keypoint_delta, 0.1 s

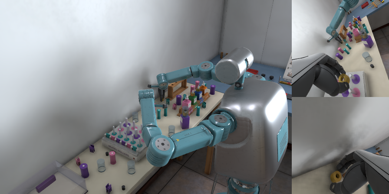R 90 963 1631, 0 100 0, 17 0 98, 40, tips 15 19 124, 24 75 125, 6 74 125. L 3 792 1127, 0 100 0, 0 0 -100, 19, tips 16 -29 124, 24 -63 125, 6 -63 125. Base. Camera 1784, -1 50 86, 100 2 0

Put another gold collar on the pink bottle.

R500504500499500496501500504t500500500i500500500m500500500 L500500500500500515500500485t501479493i498512496m500509496 B500500500
